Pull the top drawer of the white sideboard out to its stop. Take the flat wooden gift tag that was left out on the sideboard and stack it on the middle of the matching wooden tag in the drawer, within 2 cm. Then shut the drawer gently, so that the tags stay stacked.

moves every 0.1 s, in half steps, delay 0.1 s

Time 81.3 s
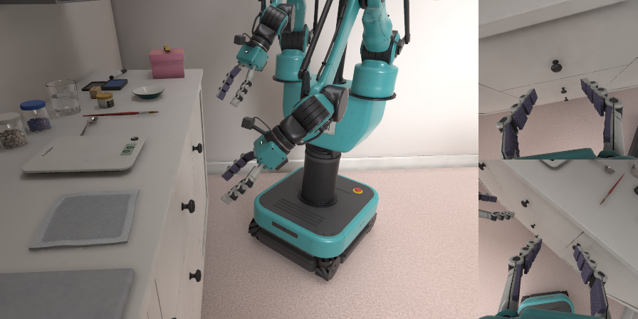C528 R492575483449579466444500583069e550465583 L493609414428569497495500600090e582503484

hold
hold
hold
hold
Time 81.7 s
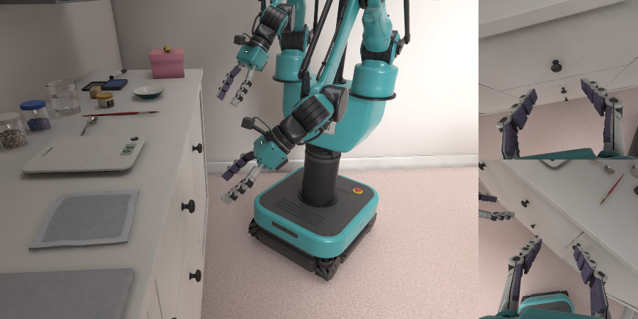C528 R492575483449579466444500583069e550465583 L493609414428569497495500600090e582503484

done
